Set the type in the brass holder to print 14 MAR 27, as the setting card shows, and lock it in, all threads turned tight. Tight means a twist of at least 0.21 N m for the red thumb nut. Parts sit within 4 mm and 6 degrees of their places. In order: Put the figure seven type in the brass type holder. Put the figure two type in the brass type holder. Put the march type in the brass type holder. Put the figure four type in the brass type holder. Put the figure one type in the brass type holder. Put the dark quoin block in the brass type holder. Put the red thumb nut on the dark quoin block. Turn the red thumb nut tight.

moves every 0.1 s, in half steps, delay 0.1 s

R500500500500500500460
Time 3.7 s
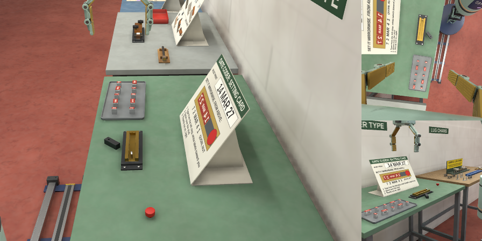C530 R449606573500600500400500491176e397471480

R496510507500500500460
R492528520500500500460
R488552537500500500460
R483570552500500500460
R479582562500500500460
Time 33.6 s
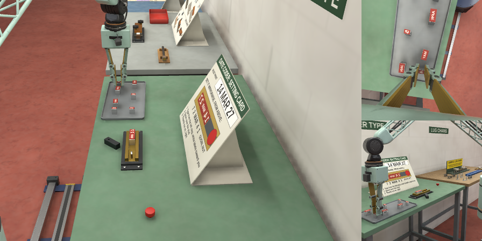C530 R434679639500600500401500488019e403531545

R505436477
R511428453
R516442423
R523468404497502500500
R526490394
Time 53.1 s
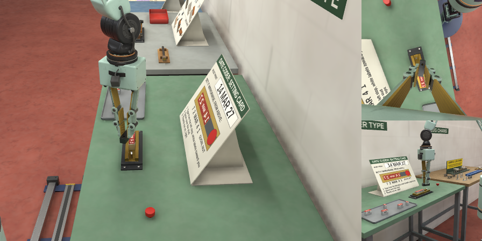C530 R460664511499600500403499523020e421476472

R516522482499458499500
R511524488499484499500
R503516497499496499500
R501504499
hold
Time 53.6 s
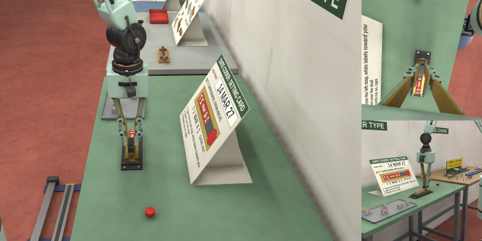C530 R464670507500600500400500491020e426479473

hold
R500500500
R500506500
R500510500500502500500
R499510501
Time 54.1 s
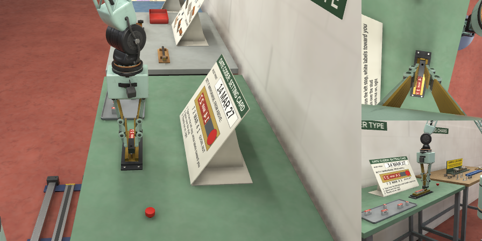C530 R464671507500600500400500491020e426479473

R499508501
R500508500
R500508500
R500508500
R500510500
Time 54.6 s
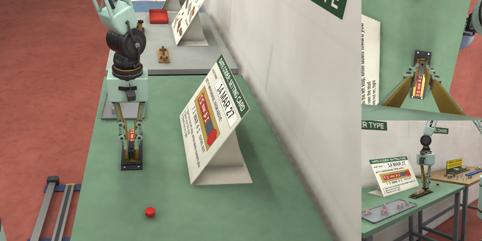C530 R463673507500600500400500491020e428481475

R500514500
R500500500500500500500
hold
hold
hold
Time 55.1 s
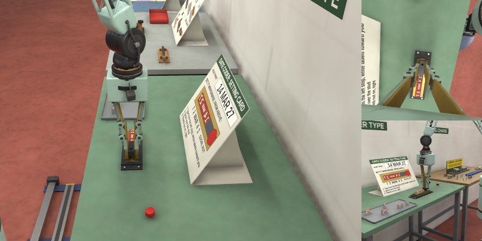C530 R463673507500600499400500492020e428481475

hold
hold
hold
R500502500503500500500
R501506501
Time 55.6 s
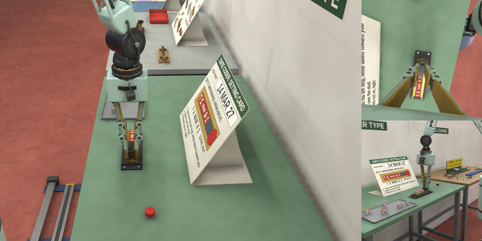C530 R463673507500600499400500492020e428481475

R501512501
R501516501
R500500500
hold
hold
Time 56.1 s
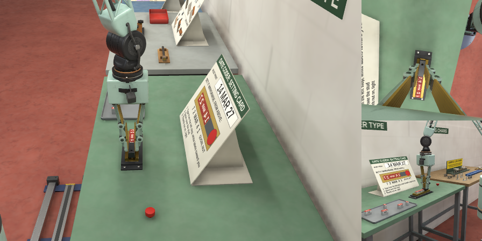C530 R464674507500600500400500492020e429481476

hold
hold
hold
hold
R500500500
R500502500
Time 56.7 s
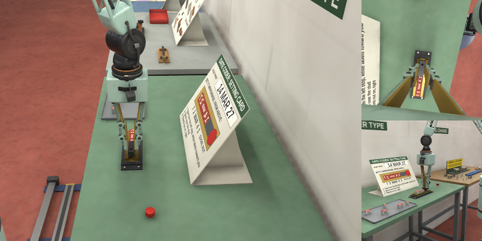C530 R463673507500600500400500492020e428481475

R500504500
R500504500
R500506500
R500506500
R500504500
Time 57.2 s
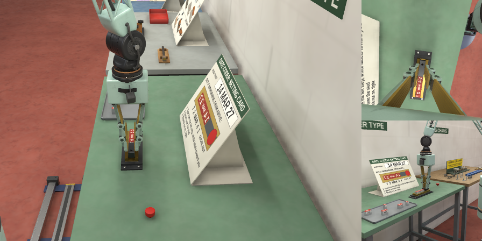C530 R464675507500600500400500492020e429481476

R500504500
R500504500
R500504500
R500504500
R500504500
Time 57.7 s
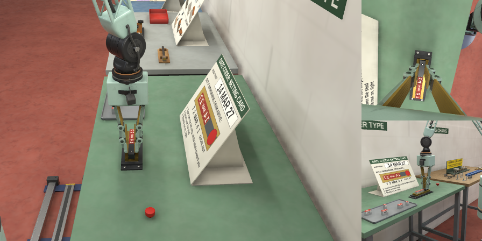C530 R463676507500600500400500492020e430482477

R500504500
R500504500
R500504500
R500504500
R500504500
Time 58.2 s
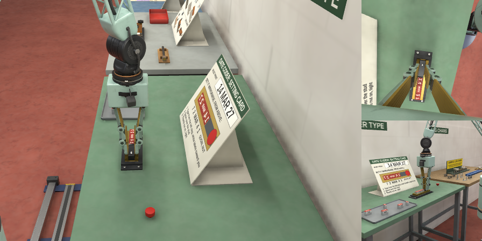C530 R463678507500600500400500492020e431483477

R500506500
hold
R500504500
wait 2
R499504499
hold
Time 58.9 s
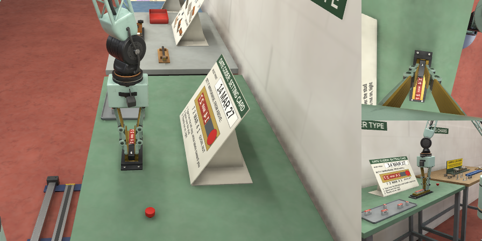C530 R464678507500600500400500492020e431483477

R499504501
R500504503
R501504501
R503504500
R504504498
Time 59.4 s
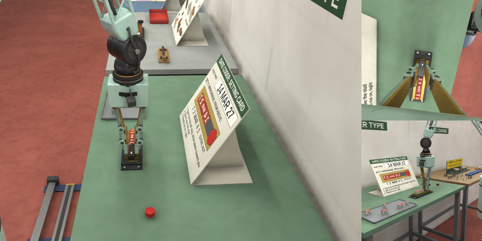C530 R464678507500600500400500492020e431484477

hold
R503504497
R501504496
R501504496500500500500
R500504497
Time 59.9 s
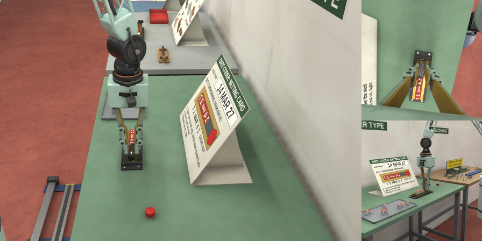C530 R464678507500600500400500491020e431483477

R497504497
hold
R496506499
R494504500
hold
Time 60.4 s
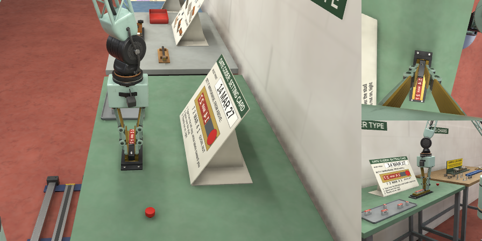C530 R463678507500600500400500491020e431483477

R496504502
R496506504
R497504506
hold
R499504504
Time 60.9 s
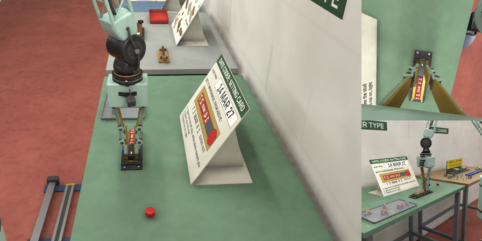C530 R463678507500600500400500491020e431483478

R500504506
R502504504
R504504504
hold
R506504503
R507504501
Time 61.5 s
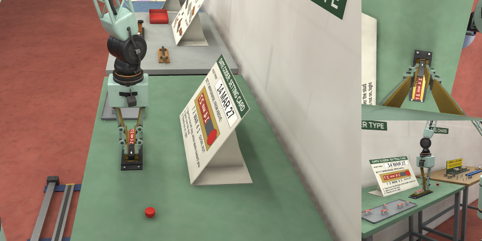C530 R463678507499600500400499491020e431484478

hold
R504504498
R503504497
R501506496
R500504494
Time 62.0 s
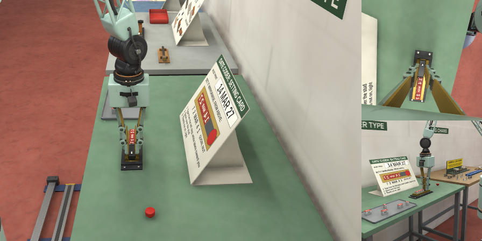C530 R464678507500600500400500491020e431484477

R498504496
R497504494
R496504496
R493504496
R493504499
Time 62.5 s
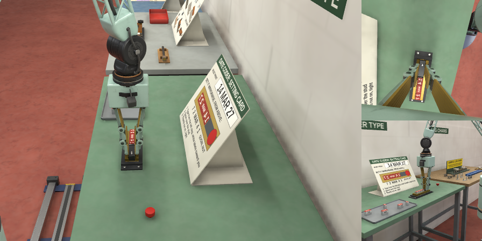C530 R464678507500600500400500491020e431483477

R492506500
R493504502
R494504503
hold
R497506500
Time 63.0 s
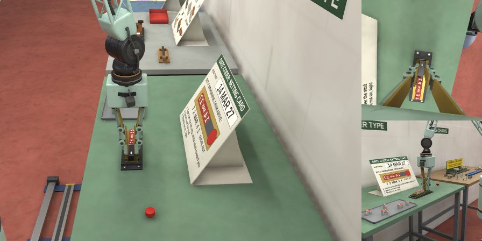C530 R463678507500600500400500491020e431483478

R500504500
R503504500501498501500
R503506500500498500500
R504504498
R503504500
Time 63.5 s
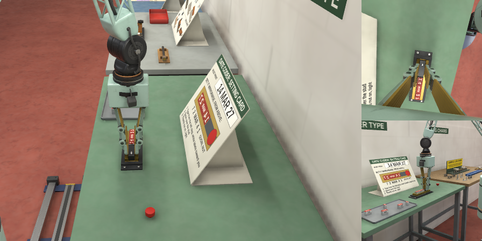C530 R463678507500600500400500490020e431484478

R501504501
R503504503
R506504500
hold
R504504498
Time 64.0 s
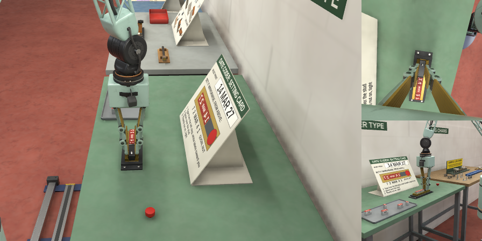C530 R464678507499600500400499491020e431484477

hold
R504504496
hold
R504504498500502500500
hold
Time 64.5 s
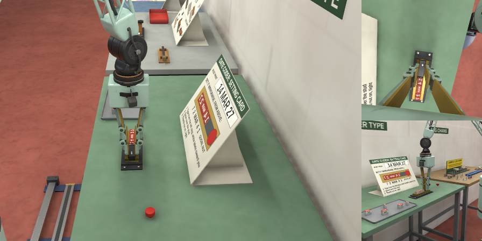C530 R464678507499600500400499491020e432484477

R501504499501504499500
R500504500500502497500
R499504501
R497504503501496501500
hold
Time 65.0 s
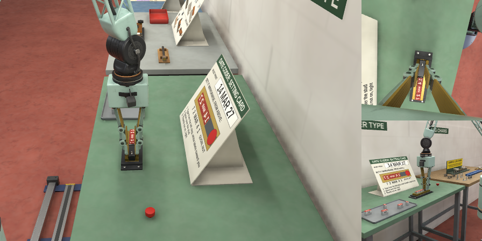C530 R464678507500600500400500492020e431483478

R499504501500496500500
R500506500500492500500
R499504499500490500500
R497504500
R500504500
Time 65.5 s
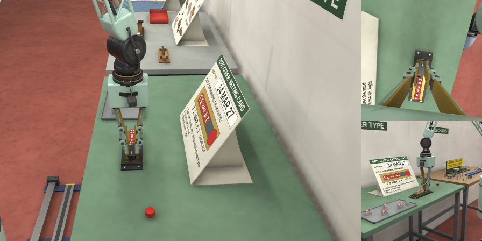C530 R464678507500600500401500488020e431483478

hold
R499504499
hold
R500504500
hold
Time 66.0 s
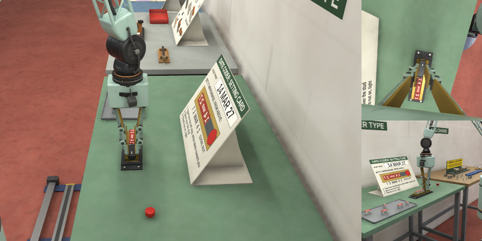C530 R464678507500600500401500488020e431483478

R501506499
hold
R501504499
R503504500
R503504497
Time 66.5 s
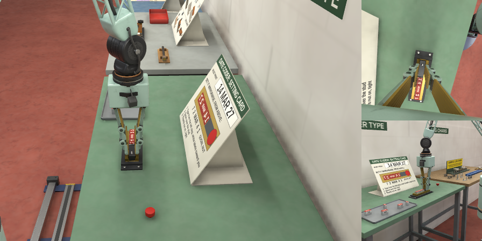C530 R464678507500600500401500488020e431484477

R503504497500494500500
R504504496
hold
R501504496
R500504497499500499500
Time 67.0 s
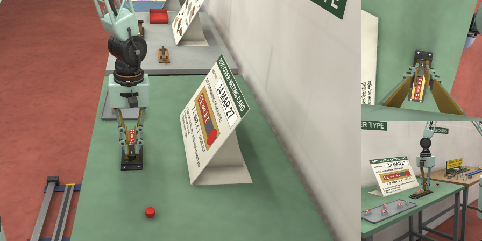C530 R464678507499600500401499488020e432484477

R499504499499510499500
R497504500500516500500
R497504503500512500500
R497504503
R497504503500500500500
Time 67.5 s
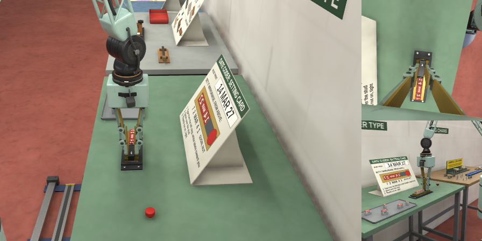C530 R464678507500600500400500494020e431483477

R499504501500494500500
hold
R497504500
hold
R499504501500504500500
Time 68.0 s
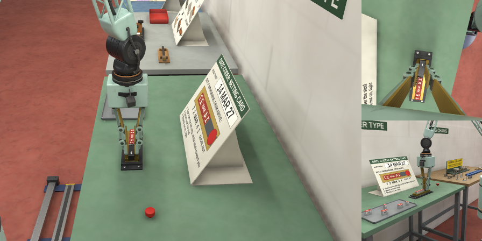C530 R463678507500600500400500491020e431483478

R497506503500508503500
R497504503500504503500
R499504501500498500500
R499504504
hold
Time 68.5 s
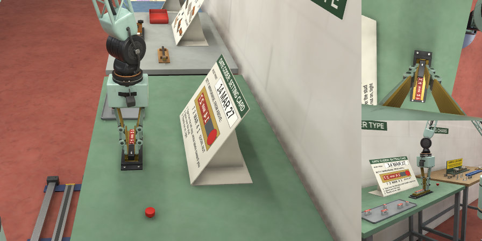C530 R463678507501600500400500493020e431484478

R500504503501496501500
R503504500
R504504501500502500500
R503504500500508500500
R503504497
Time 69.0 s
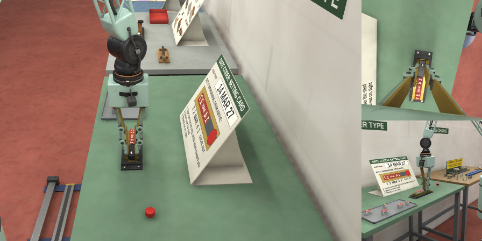C530 R464678507500600499400500492020e431484478

R504506496501500499500
R504504496
R501504496
R501504496
R501504496500498500500
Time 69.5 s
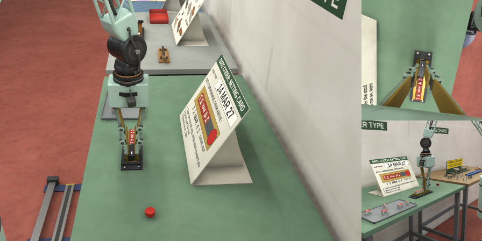C530 R464678507500600500400500492020e431484477

R498504496
R497504497500498500500
R496504499500500500500
R496504499500506500500
R496506499500508500500
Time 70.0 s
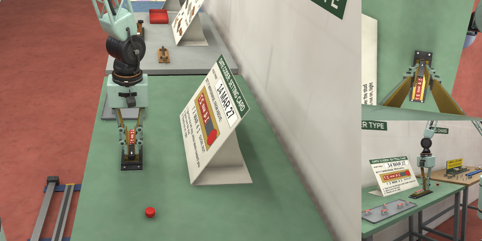C530 R464678507500600500400500491020e431483477

R494504500500504500500
R494504503500500503500
hold
R496506504
hold
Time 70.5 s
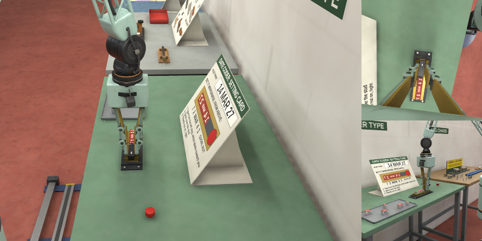C530 R463678507500600500400500493020e431483478

R497504503
R499504501500500500500
R500504500499500499500
hold
R496502499499496501500
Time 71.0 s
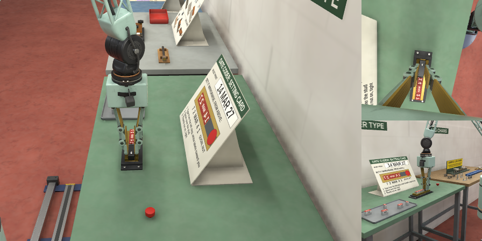C530 R463678507501600499400501493020e430483478

R496500502499494501500
R497498503499496499500
R499498501500502500500
R499502501500506500500
R499504501
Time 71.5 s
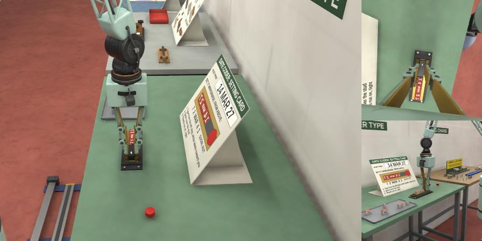C530 R463678507501600499400501491020e430483478

R499506501
R499506501500502500500
R500504503
R502504504
hold
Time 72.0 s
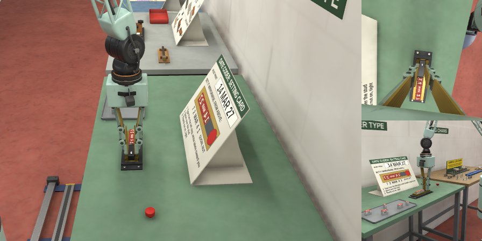C530 R463678507501600499400501493020e430484478

R503504503500502500500
R504504501
hold
R506504500
R507504498
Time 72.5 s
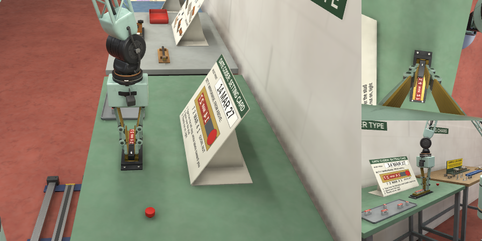C530 R463678507501600499400500493020e431484479

R506504497
hold
hold
R501504499
hold
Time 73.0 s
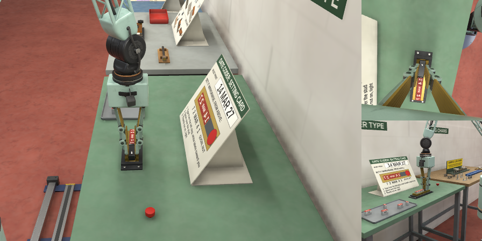C530 R464678507500600499400500493020e431484478

R501504496
hold
R501504499
R500504500
R499504499
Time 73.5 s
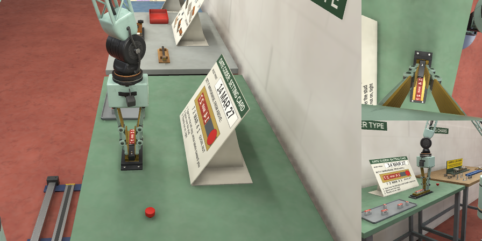C530 R464678507501600499400501493020e431484478

R500504500
hold
R499504501
hold
R500504503
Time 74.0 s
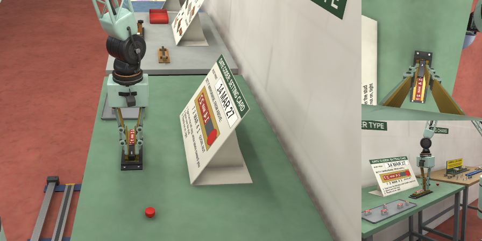C530 R464678507501600499400501493020e431484478

hold
R499504501
hold
R501504501
hold
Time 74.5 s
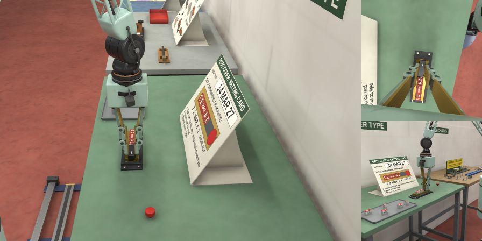C530 R464678507501600499400501493020e430484478

hold
R500500500500500500500
hold
hold
hold
